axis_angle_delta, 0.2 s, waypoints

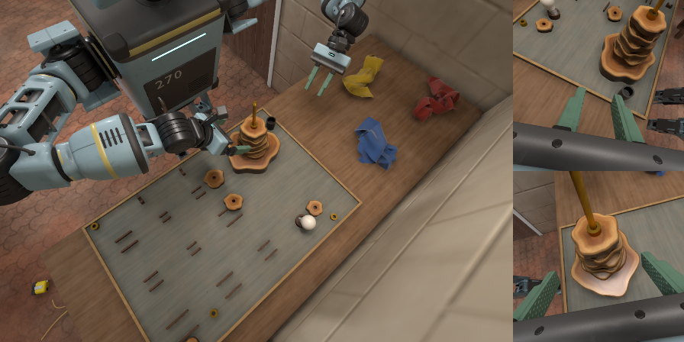R 387 -16 198, 2 71 -71, 100 -2 1, 110. L 416 290 203, 19 -68 -70, -96 -27 0, 36. Base. Camera 706 -228 794, -29 29 -91, 64 76 4

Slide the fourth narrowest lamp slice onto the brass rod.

right position: 0.3 -3.5 -3.6; rotation: 0.00 0.00 1.00 6.5
left position: 0.0 0.0 0.0
base: 0.0 0.0 0.0
